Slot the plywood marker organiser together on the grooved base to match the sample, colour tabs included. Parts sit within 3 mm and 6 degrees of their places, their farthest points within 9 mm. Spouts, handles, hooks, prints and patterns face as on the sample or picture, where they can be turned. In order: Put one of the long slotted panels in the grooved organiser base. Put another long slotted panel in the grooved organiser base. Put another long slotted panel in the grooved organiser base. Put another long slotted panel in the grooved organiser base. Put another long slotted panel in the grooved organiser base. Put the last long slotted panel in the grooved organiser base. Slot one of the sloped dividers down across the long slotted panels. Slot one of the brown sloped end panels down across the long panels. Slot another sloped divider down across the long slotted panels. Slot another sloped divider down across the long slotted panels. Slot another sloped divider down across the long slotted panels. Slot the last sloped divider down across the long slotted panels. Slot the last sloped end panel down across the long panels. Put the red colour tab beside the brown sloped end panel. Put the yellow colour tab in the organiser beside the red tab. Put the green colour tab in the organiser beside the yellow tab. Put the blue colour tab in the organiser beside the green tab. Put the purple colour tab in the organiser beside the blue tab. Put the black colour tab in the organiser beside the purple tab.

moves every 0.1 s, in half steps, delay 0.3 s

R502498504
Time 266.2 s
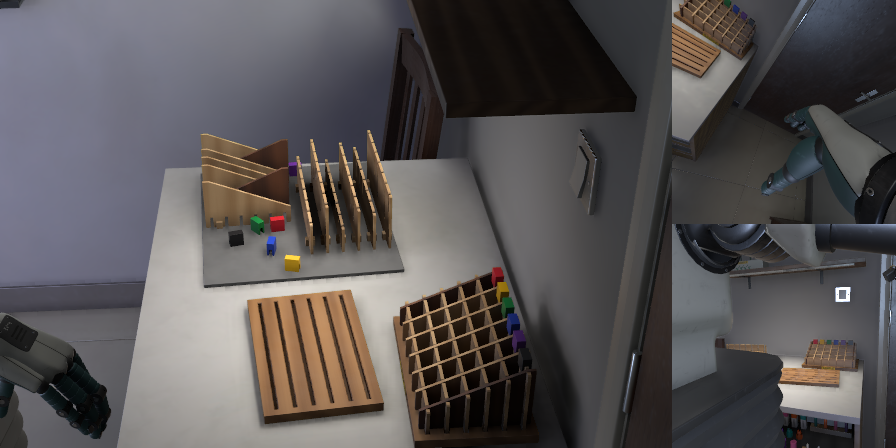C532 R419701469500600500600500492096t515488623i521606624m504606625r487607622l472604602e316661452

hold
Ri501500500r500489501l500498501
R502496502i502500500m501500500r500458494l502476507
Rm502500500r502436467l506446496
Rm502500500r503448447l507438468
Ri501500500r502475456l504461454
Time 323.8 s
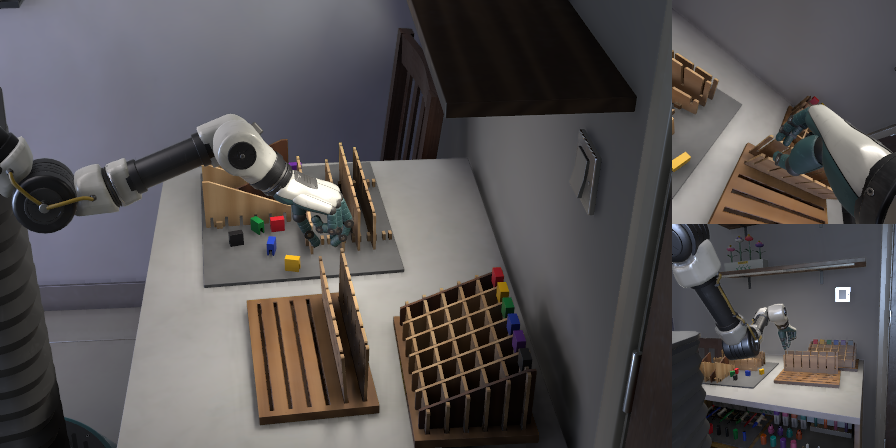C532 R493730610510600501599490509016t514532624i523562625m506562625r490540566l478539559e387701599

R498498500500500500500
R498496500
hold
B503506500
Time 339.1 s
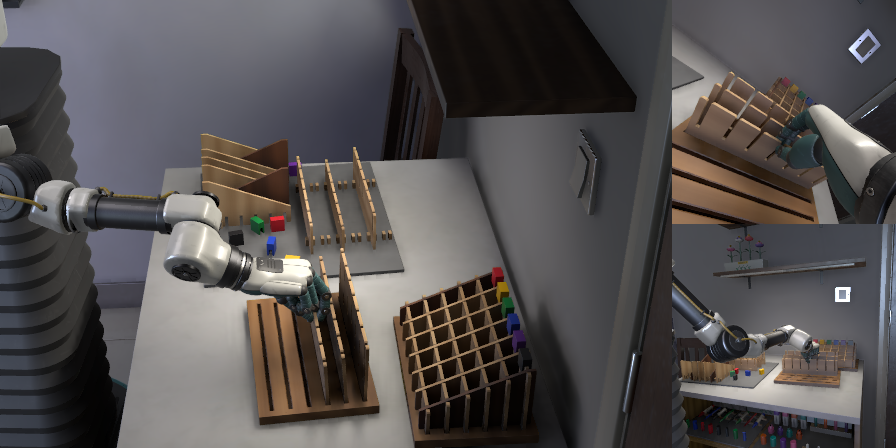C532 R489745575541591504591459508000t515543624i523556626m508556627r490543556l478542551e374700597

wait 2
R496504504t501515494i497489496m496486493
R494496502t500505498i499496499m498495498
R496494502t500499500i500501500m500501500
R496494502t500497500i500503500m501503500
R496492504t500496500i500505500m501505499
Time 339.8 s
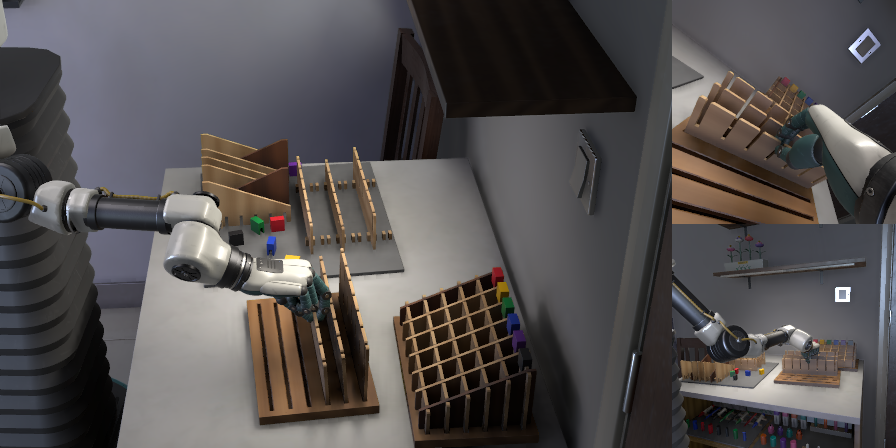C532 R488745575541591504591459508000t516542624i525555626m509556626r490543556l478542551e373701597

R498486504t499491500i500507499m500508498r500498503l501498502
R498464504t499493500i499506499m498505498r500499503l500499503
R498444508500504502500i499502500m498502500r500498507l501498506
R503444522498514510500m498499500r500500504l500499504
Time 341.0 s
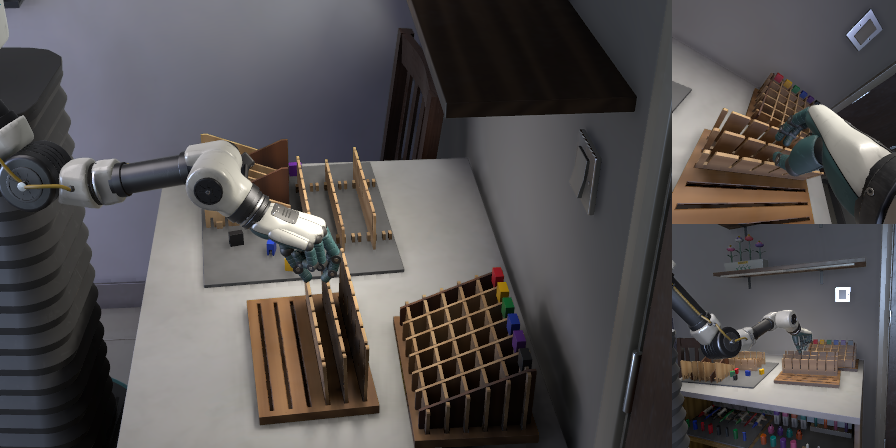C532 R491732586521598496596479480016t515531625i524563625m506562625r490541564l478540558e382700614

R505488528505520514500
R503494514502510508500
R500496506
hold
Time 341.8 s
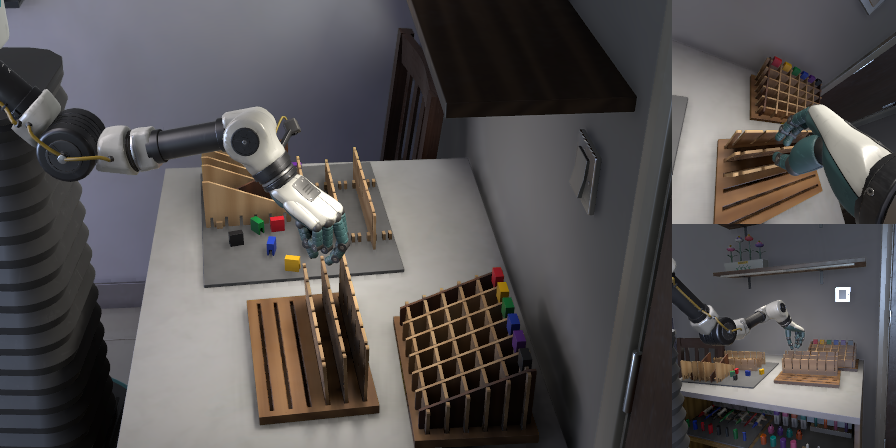C532 R493730594504600498591495458016t515531625i524563625m506562625r490540566l478540559e391694622

B500500543
B500500555
B500500563
B500499570
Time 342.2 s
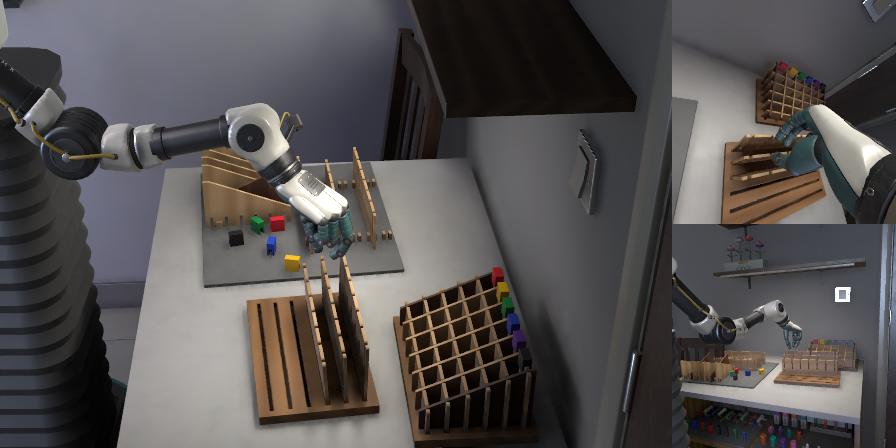C532 R497730603504600499593495463016t515531625i524563625m506562625r490540566l478540559e395694627

B500499574
B500500574
B500500571
R496496502 B500500566
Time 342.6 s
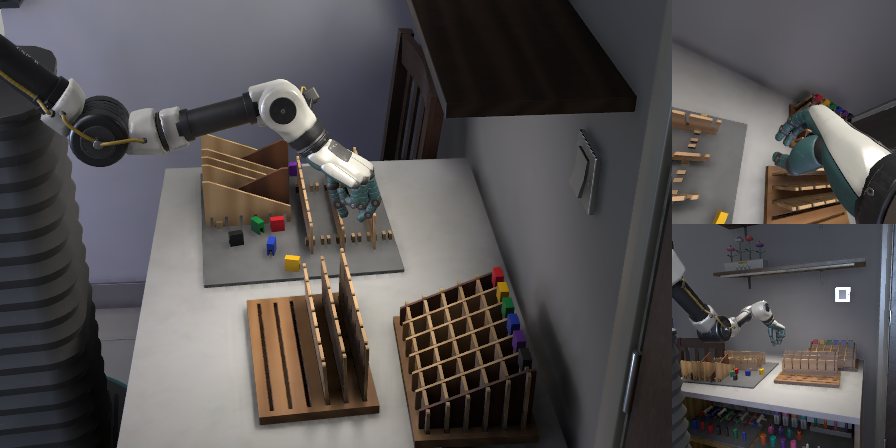C532 R508730636505600500598495482016t515531625i524563625m506562625r490540566l478540559e403694640

B500500556
B500500545
B500500531
B500500516
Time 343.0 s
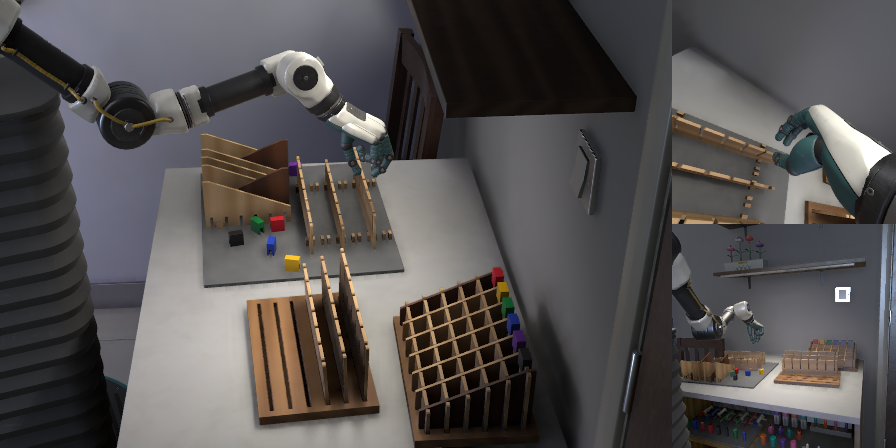C532 R511730672505600500600495502016t515531625i524563625m506562625r490540566l478540559e408695654

hold
hold
R498498500 B500500500
R498514494
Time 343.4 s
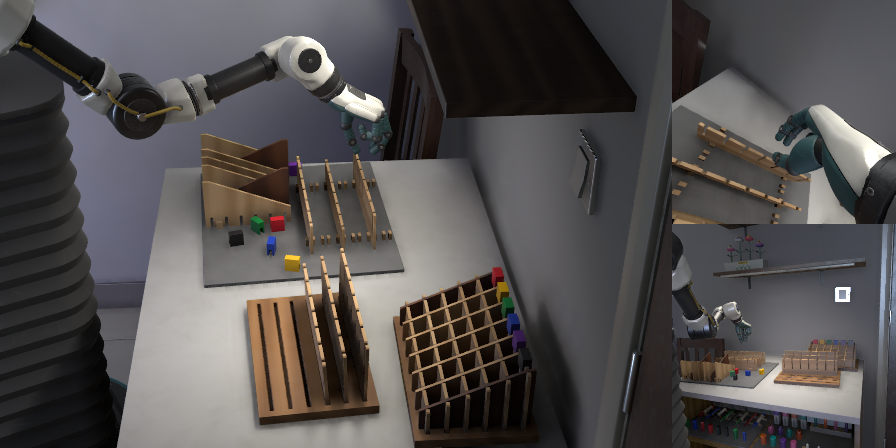C532 R511730686505600501599495510016t515531625i524563625m506562625r490540566l478540559e409695658

R497530488500502500500
R496540490
R498534496
R496520500
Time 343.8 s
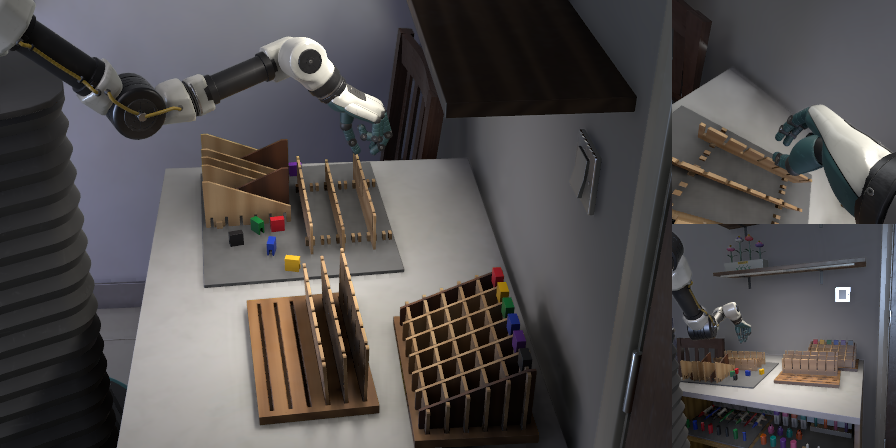C532 R511732685505600501599495510016t515531625i524563625m506562625r490540566l478540559e409695657

R496504500
hold
hold
hold
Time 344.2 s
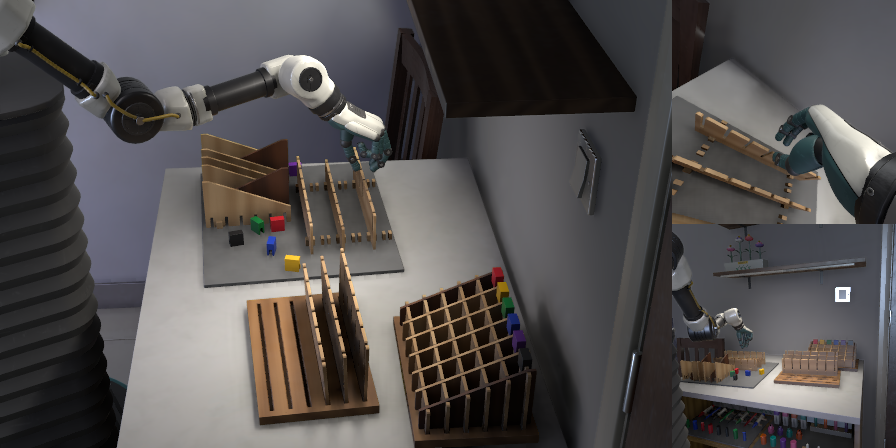C532 R511738684504600501599496509016t515531625i524563625m506562625r490540566l478540559e408696657

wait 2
R498516502498500498500
R498532502
R496536502
R498526502
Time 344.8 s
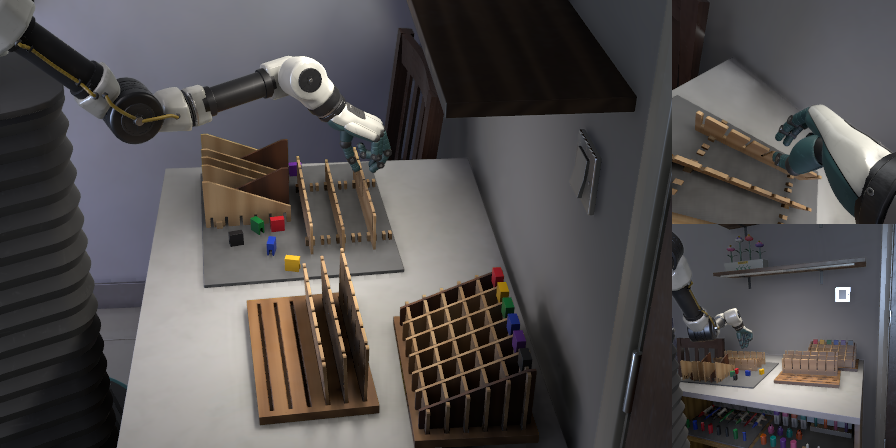C532 R511740684505600500599495509016t515531625i524563625m506562625r490540566l478540559e408696657

R498516502
hold
hold
hold
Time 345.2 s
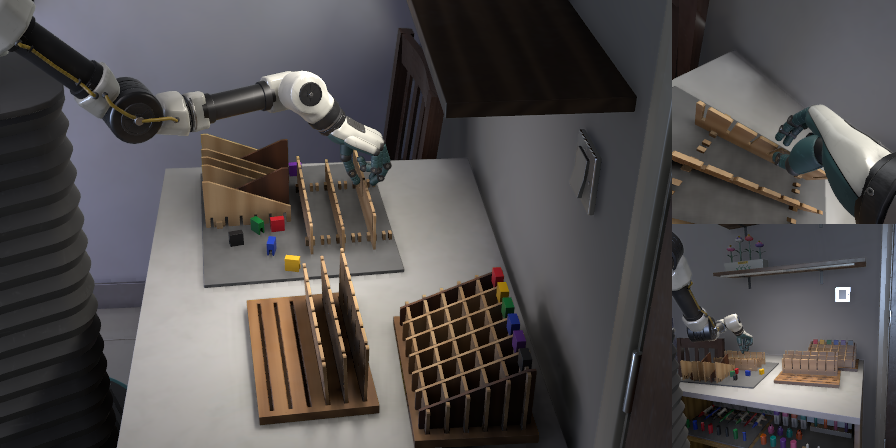C532 R511747684505600500599495509016t515531625i524563625m506562625r490540566l478540559e408696657

Rt500506500i500495500m500495500
R496498500
R496500500t500506500i500494500m500495500
Rt500506500i500494500m500495500
R498498500t500506500i500494500m500495500
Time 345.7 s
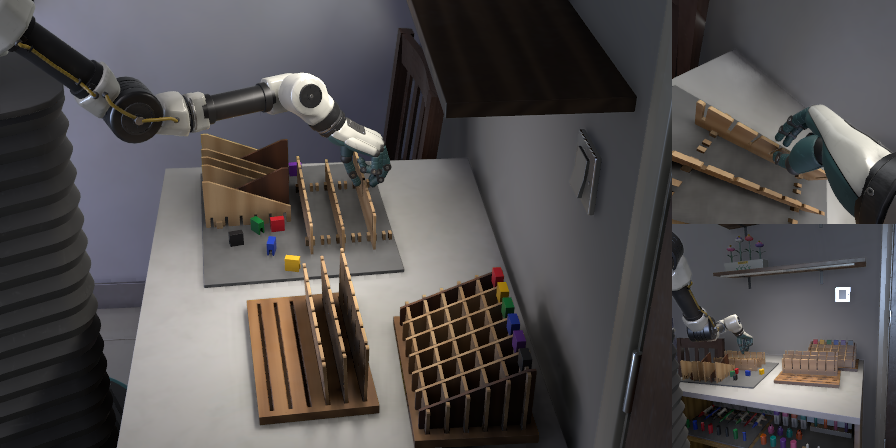C532 R511747684505600500599495509009t515535625i524559626m506559625r490540566l478540559e408696657

R498498500t500504500i499494500m500495500
R498500500t501508497i499497498m500498498
Rt502515494i498495497m500496497r500500498l501500498
Rt502521492i498493496m499493496r500500497
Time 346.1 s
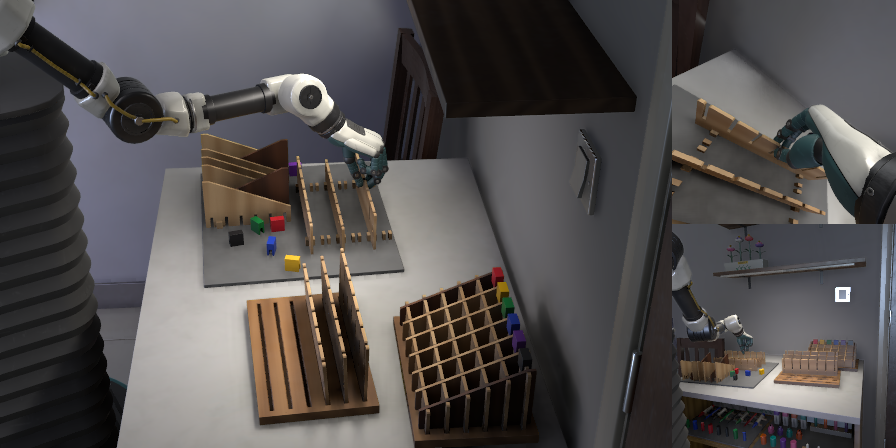C532 R511747684505600500599495509002t515538626i525554626m506555626r490540566l478540559e408696657

R498494500t502518492m499492496l501501497
R498484500t502518493i498491496r500500497
R498470500t502517493r500500497l500500498
R498450498500498498500l500500498
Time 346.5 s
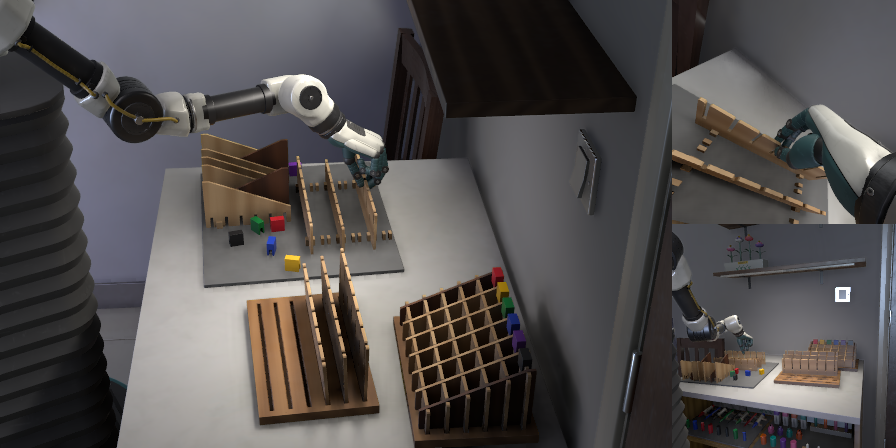C532 R511747684505600500599495509000t515541624i524555626m506556625r490540563l479540557e408696657

R498432494500494498500m500491496r500500497l500500498
R503420478502484496500
R508418464502474496500r500501497l500501498
R512422451504468496500
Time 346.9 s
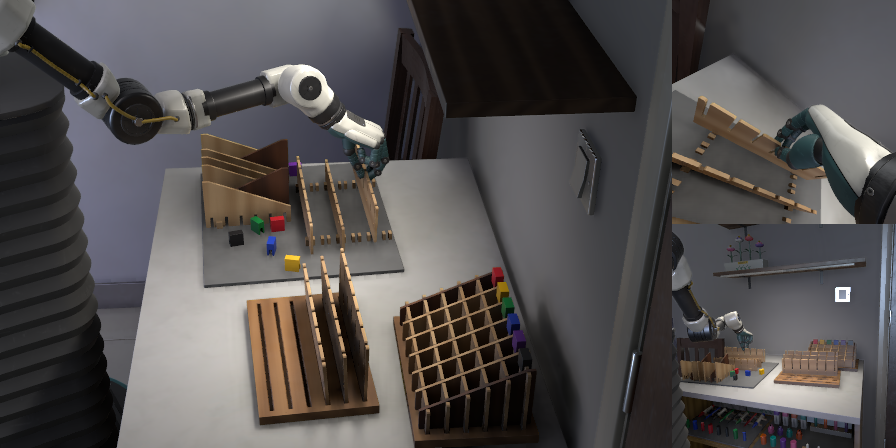C532 R511739683506600500599494511000t515540624i524554625m506555625r491540560l479540554e408697656

R514426449504466494500
R514428449506466494500r499501499l500501498
R512430453506466496500
R508440462504472496500
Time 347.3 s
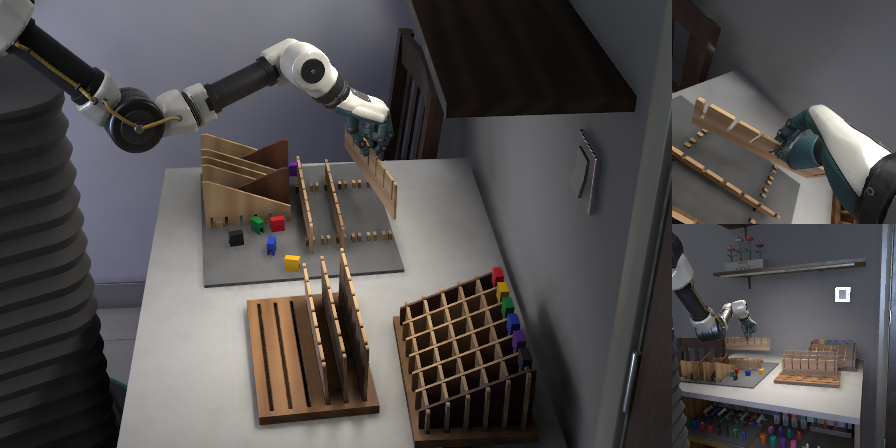C532 R514723674509600504594490531000t515540624i524554625m507556625r491541557l479541552e412696645

R505456472504480496500r500501499
R501474484502488498500
R500486494
hold
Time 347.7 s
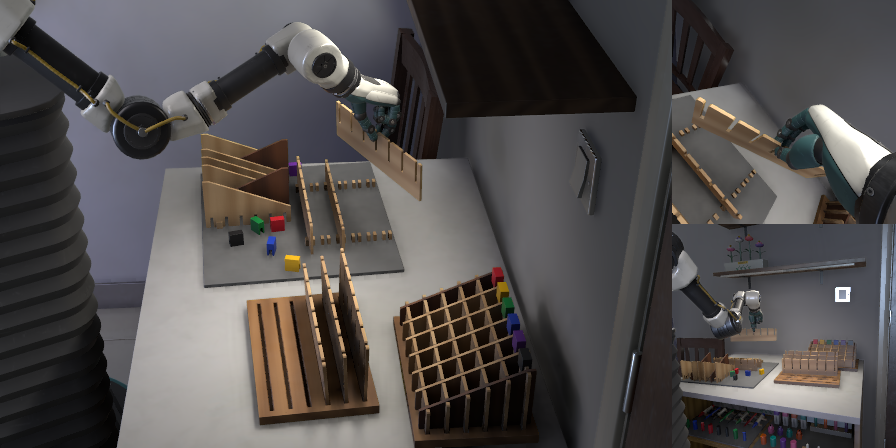C532 R516712666511599509586486550000t515540624i524554625m507556625r490542557l478542551e417692632

hold
B500500499
B498499492
B494497478
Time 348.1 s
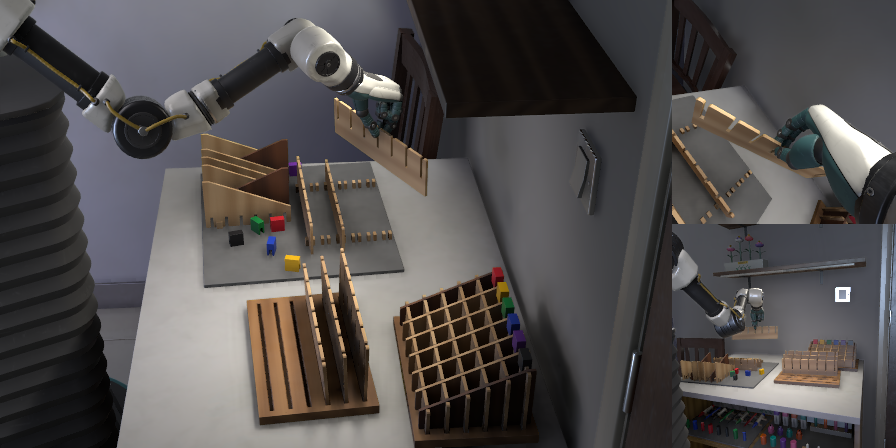C532 R517711665511599509585486551000t515540624i524554625m507556625r490542556l478542551e418691631

R496496498502500500500 B490495462
R494494496 B486493448
B483491438
B481490431
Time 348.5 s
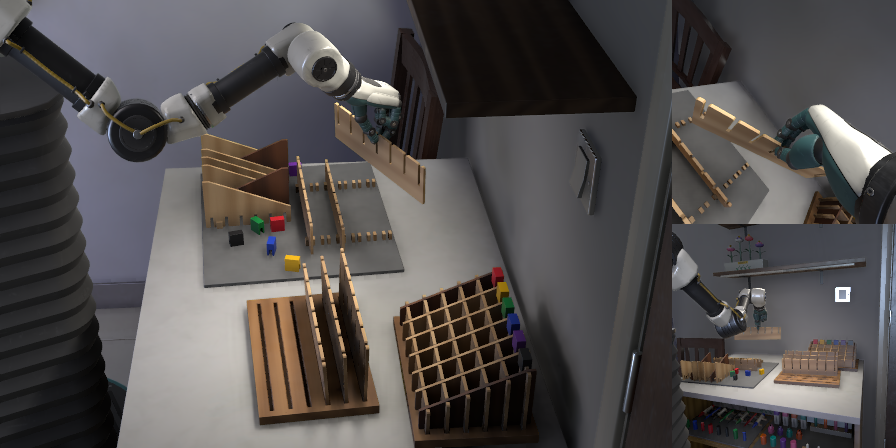C532 R515711653511599509588486546000t515540624i524554625m507556625r490542556l478542551e413691624

B481490428
B481491430
Ri498492498m498490495r500501500 B482492434
B485493444
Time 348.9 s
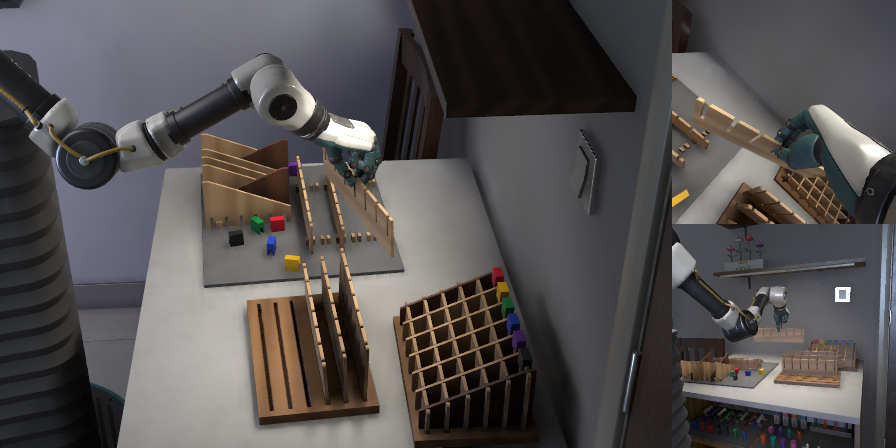C532 R502711610513599507595485528000t515540624i524554625m507556625r490542556l478542551e397691602

B489494456
B492496471
B496498487
hold
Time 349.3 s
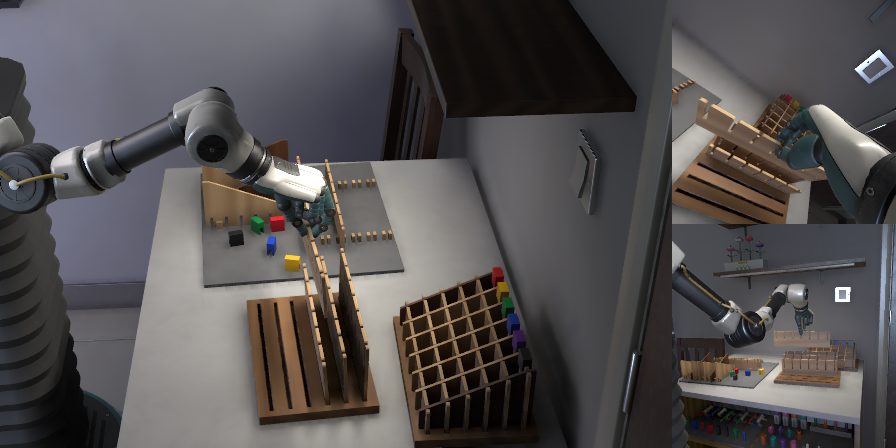C532 R484710577514599505598485512000t515540624i524554626m505555625r490543556l478542551e380691587

hold
hold
hold
hold
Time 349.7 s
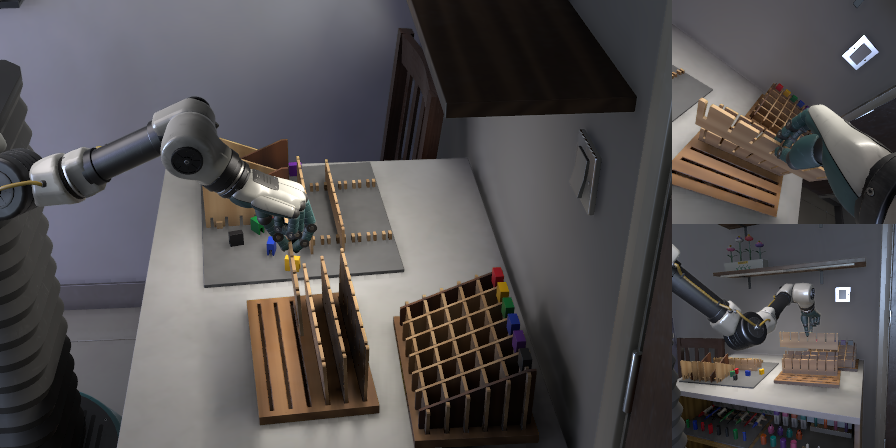C532 R482711573514599504598485509000t515540624i524554626m505555625r490543556l478542551e378691585

hold
hold
hold
hold
